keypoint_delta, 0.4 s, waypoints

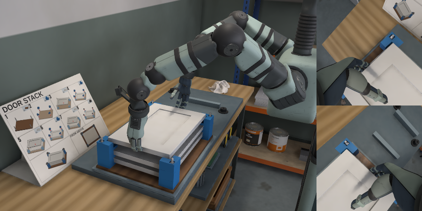R 87 536 1243, -44 67 -59, 32 74 60, 81, tips 12 -10 103, 17 89 104, 3 91 105, -11 90 102. L -49 536 966, 21 67 71, 28 -74 62, 81, tips 13 10 103, 18 -87 105, 3 -89 105, -10 -88 102. Base. Camera 716, 1 41 91, 100 -3 0

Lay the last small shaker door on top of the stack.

R497519490502494501492487484t500500500i500502499m500471500r500487502 L505521510500496498507488515t500500500i500497498m500527500r500511502 B500500500
